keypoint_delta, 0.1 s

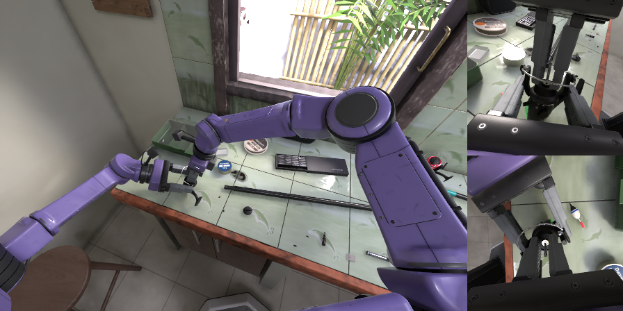R -135 578 387, -38 92 -6, 18 14 97, 16. L -149 598 385, 92 39 5, 7 -4 -100, 62. Base. Head -9 50. Camera 657, 0 77 64, 100 0 0

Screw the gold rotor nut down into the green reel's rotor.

R499503499500500500500500500 L499502499499501510501500490 B500500500
